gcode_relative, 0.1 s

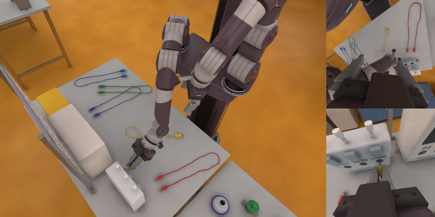R 604 93 75, 76 -2 -64, -2 -100 0, 14. L 334 131 365, 3 -27 -96, 63 75 -19, 94. Base. Camera 745 424 966, -42 -42 -80, -73 68 2

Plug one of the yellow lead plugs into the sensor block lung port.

T1 G91 G1 X3.0 Y-0.5 Z-0.5 A0.0 B0.0 C0.0 S0.2
